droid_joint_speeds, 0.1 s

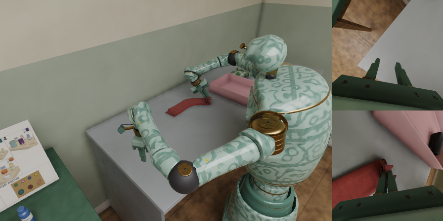R joints 102 55 -108 83 -130 134 -127, 444 -410 40, -55 -15 -82, -79 -21 57, 5. L joints 94 53 -71 97 132 -128 92, 536 305 140, -1 0 -100, 7 -100 0, 42. Torso joints 226. Base. Camera 181 856 789, 34 -76 -56, -92 -38 -5

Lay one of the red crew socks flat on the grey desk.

[-0.02, -0.39, -0.27, -0.53, 0.02, 0.19, -0.32, 0.98, 0.00, 0.00, 0.00, 0.00, 0.00, 0.00, 0.00, 0.61, 0.000, 0.000, 0.000, 0.00]
